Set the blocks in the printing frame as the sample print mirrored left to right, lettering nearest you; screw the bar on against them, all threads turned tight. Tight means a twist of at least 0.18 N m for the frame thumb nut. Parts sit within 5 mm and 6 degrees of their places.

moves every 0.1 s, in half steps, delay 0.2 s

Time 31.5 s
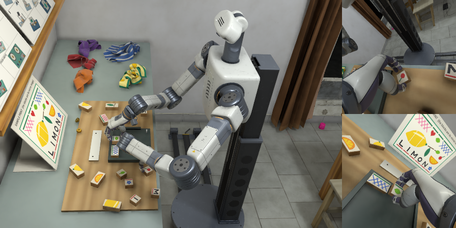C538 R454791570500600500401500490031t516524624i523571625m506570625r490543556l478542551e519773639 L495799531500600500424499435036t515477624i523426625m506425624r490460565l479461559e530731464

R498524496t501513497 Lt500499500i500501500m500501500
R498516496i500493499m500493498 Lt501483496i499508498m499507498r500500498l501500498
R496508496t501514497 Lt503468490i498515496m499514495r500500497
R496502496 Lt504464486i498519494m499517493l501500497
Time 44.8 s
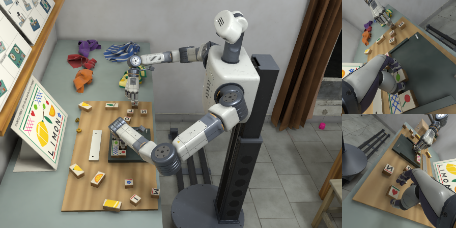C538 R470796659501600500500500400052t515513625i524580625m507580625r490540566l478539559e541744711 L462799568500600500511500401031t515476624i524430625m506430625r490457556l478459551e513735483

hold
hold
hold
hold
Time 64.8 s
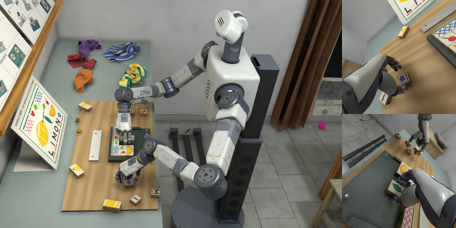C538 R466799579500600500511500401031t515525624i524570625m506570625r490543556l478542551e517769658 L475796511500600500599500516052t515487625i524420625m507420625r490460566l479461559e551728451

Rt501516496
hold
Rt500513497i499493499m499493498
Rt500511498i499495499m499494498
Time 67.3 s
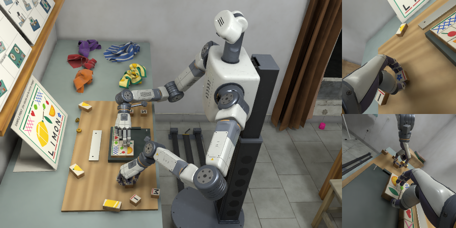C538 R467795570503594466508466406049t515515625i524579626m506578625r490540566l479539559e523774656 L476801511500600500599500516031t515477624i524430625m506430625r490459557l478459552e551730452

R508466525514500501500 L503436514500514498500t502481495i499510498m500509498l500499500
R512476551524500502500 L503456530500532498500t502480495
R519490580530500501500 L506482547500550500500i499511497m500509497
R523498604534500501500 L509498561500566500500t501483496i499510498e490490501
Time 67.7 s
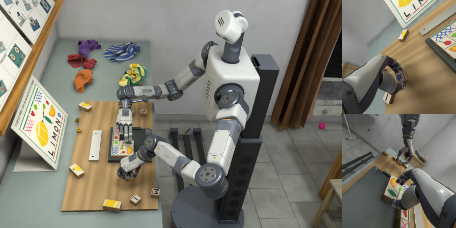C538 R468789573502595470508470405051t515514625i524579626m506580625r490540566l479539559e522773659 L476790512500600500599500512030t515476624i523431625m506430625r490457556l478459551e552726450

R526500619534498503500 L510500569500576500500t501485496i499509498m500507497l500500499e480486504
R529500625524498502500 L510500573500578500500t501486497i499507498m500506498
R529500627514498501500 L510500573502578500500t501487497i499506498
R529502627508498499500e557476587 L510500573502580500500t501488498i499506499m499505499
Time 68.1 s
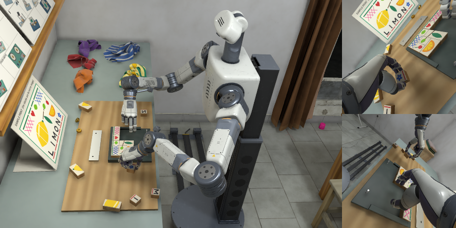C538 R473788594501600493509493401051t515514625i524579626m506580625r490540566l479539559e523768673 L478788524501600500595499468030t515476624i524431625m507431625r489457556l478458551e550724451

R527502625e563472582 L510498573500578500500
R527500625e567466582 L510500573500580500500t501486497i499507499
R524504617 L510500571502578500500t501487497
R520520592500498500500 L509504563502568500500t501489498i500506499
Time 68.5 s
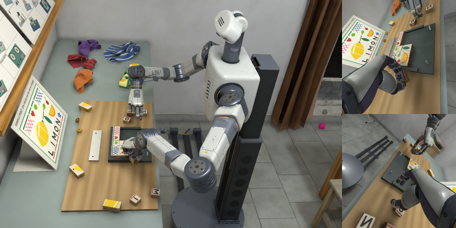C538 R479788620500600500510500400051t515513625i524579626m506580625r490540566l479539559e534763692 L480788539501600499563499422031t515477624i523431626m506430625r489457556l478458551e540723454

R513536563 L508508551500556500500t501491498i500505499m500504499
R507542535 L505510533500538500500t501492499
R503536512 L503510516502520500500t501493499i500504499m500503499l501500501
R502520500 Lr500500501
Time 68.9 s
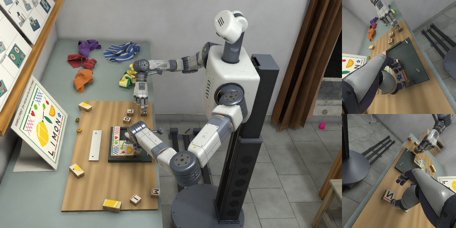C538 R483791640500600499511499401051t515513625i524579626m506580625r490540566l479539559e546756704 L481788552501600499519499402031t515476624i524431626m506430625r489457556l478458551e528725462

R500508498 Lt500494499r500501501l501501502
Lr500501502
Lm500502499
R500502500t500506500i500494500m500494500
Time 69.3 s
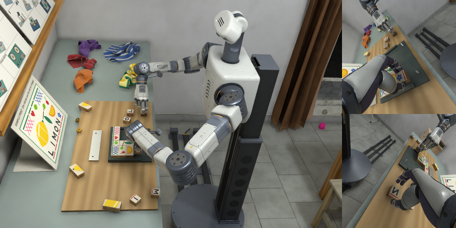C538 R484796642500600500511500401051t515513625i524579626m506580625r490540566l479539559e548757704 L482790554500600500510500401032t515477625i524431626m506430625r490457557l478458552e526726464

R500510500t500504500i500498500m500499500 L500500502
R500522500t501517498i499492499m500493499r500500498l500500499 L500502504t501492498i499504499m500503499
R498530500t500505500i500494500m500495500r500500501l500500501 L498506504498498500500t501491498m500504499r500500499
R498532500t500504500m500496500r500500501 L498514502i499505499l500500499
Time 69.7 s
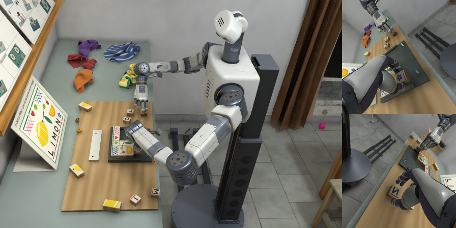C538 R484797642500600500511500401044t515517625i524576626m506577625r490540566l479539559e548757704 L482790555500600500511500401032t515477625i524431626m506430625r490458558l478459553e526726464

R500520502t499496501i500501500m500496501r500500501l500500501 L500520500t501488498i499506499m500505499r500499498
R500508502t500506499i500496499m500497500l500500499 L502524500t502486497i499508498m500506498l500499499
Rt502521494i499489497m500491497r500500497l500500497 L500524498
R500500500t503533488i498483495m499486494 L498522498t501487497r500500499
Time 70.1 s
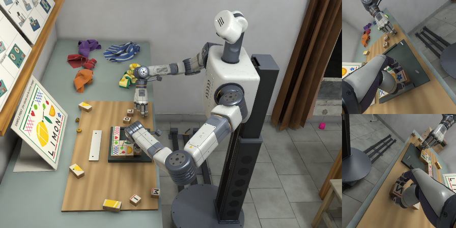C538 R483803642500600500511500401035t515523625i524572626m506572625r490540566l479539560e549759702 L481792555501600499512499401031t515477624i523431625m506430625r490458557l478459552e526727465

Rt503529490i498485496r500500497l501500497 L494516495i499507499m500505499
Rt502526491i498485496m499487495r500500497l501501497 L494508495
Rt502524492m500488496r500500497 Lt501488498
Rt502521494i499487497m500490497r500500497l501501498 L498502498500500502500t501489498i499507498
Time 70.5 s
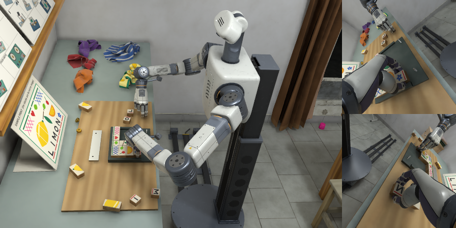C538 R483803642500600500511500401030t515526624i523570625m506570625r490540563l479539557e549759702 L481797554501600499511499401031t515476624i523431625m506430625r490457556l478458551e526729465

Rt501519495i499489498m500491498r500500497l500500498 Lt501491498i500505498
Rt501516496i499490498m500492498l500500498 Lt500492498m500503499
Rt501514496i499491498m500494498r500501497l500500498 Lt500493498i500504499
Rt501512497i499493498m500495498l500501498 Lt500490498i499506499m500504499
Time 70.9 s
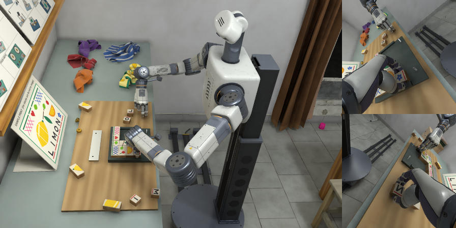C538 R483803642500600500511500401030t515525624i524570625m506570625r490540560l479540554e549759702 L481797554500600500511500401031t515476624i524431625m507430625r490457556l478458551e526730465

R500496500t501510498i500494499m500496499 Lt500491498i499505499
R500480500t501512498i500493499m500495499r500501499 Lt500497500i500502500m500502500
R498458498t501515496i499491498m500493498l500501499 L498500500502500498500t500501500i500499500m500499500
R499438494502502500500r499501499 Lt500503500i500497500m500497500
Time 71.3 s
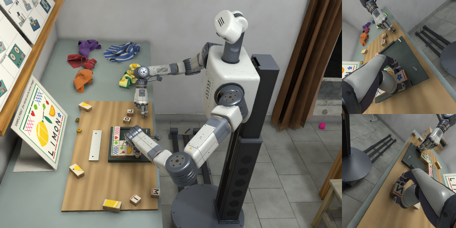C538 R483803642500600500511500401031t515524624i523570625m506571625r490541557l478541552e549759702 L481797554500600500511500401031t515476624i524431625m507430625r490457556l478458551e526730465

R501432484502508500500t501514497i499492498m500494498r499501499 L498494498500500500500t500505500i500495500m500495500
R504446458500524500500t502513497 L496468498t500507500i500493500m500493500r500501502l501502502
R506470430500542500500t502514497r500501500 L490444495500496500500t500505500r500502506l500501502e497470492
R509492398500560500500e506548458 L465450485500490500500m499497500r500501505l501502505e494472495
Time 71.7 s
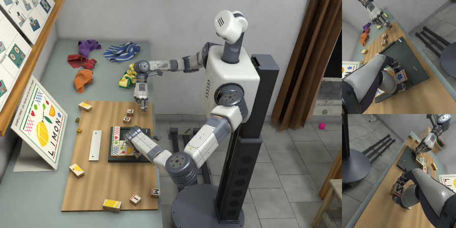C538 R483791641500600501508501400031t514524624i524570625m506570625r490542556l478542551e547756704 L481797554500600500511500401037t515479624i524428625m507427625r490457556l478458551e527730465

R511500376500572500500e504568432 L436474472500482500500l500500504e492482501
R510500366498578500500e498580407 L405492458500472500500r500500502l500501502
R508500360498582500500e493586379 L386498450500466500500r500500502l500500502
R508500362500582502500e491586351 L376500445500464500500r500500502
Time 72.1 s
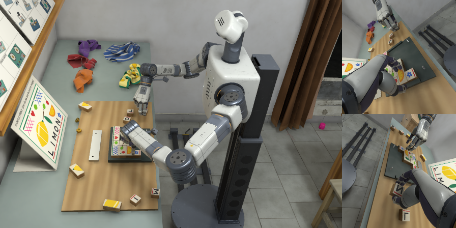C538 R485788622500600501470501405031t515524624i524569625m507570625r490543556l478542551e547764696 L474788551500600500518500402047t515484624i524422625m506422625r490459562l478460556e525725464

R508498362500582502500 L374500445500464500500r500500502l501500502
R510498366500582500500e489552326 L376502445500464500500r500500502
R510502368500580500500e480526338 L376502447500464502500l501500501
R508506382502570502500e484510356 L378502447498464502500r500501501l500500501
